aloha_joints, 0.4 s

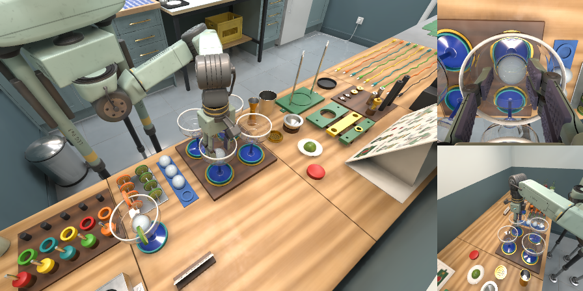R joints -79 104 70 119 68 100 -30, 601 107 147, 0 0 -100, -25 -97 0, 46. Torso joints 604. Base. Camera 872 -185 605, -46 49 -74, 76 64 -5
[-1.371, 1.812, 1.228, 2.082, 1.191, 1.737, -0.531, 0.38, 0.604, 0.000, 0.000, 0.000]

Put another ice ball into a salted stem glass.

[-1.369, 1.827, 1.207, 2.066, 1.169, 1.752, -0.528, 0.38, 0.604, 0.000, 0.000, 0.000]
